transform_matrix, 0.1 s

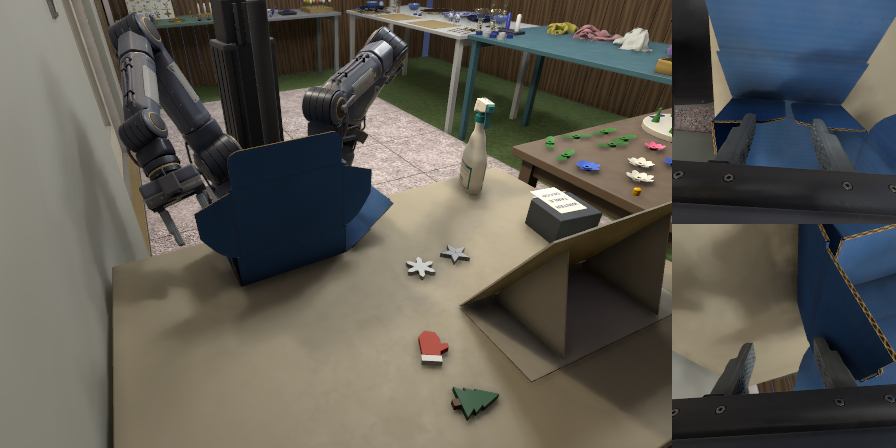R 402 -374 736, 68 10 -73, 11 97 23, 59. L 429 -86 709, 1 -1 -100, 99 -13 1, 56. Base. Camera 1108 -508 1186, -70 45 -55, 56 83 -2
right matrix: -0.726 0.112 0.678 0.402 0.241 0.966 0.098 -0.374 -0.644 0.235 -0.728 0.736; gripper: 0.059
left matrix: 0.127 0.992 0.010 0.429 0.992 -0.127 -0.007 -0.086 -0.006 0.011 -1.000 0.709; gripper: 0.056
base: 0.000 0.000 0.000

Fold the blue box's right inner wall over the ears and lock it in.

right matrix: -0.741 0.116 0.661 0.416 0.189 0.981 0.040 -0.343 -0.644 0.155 -0.749 0.732; gripper: 0.060
left matrix: 0.127 0.992 0.002 0.430 0.992 -0.127 0.000 -0.085 0.000 0.002 -1.000 0.699; gripper: 0.058
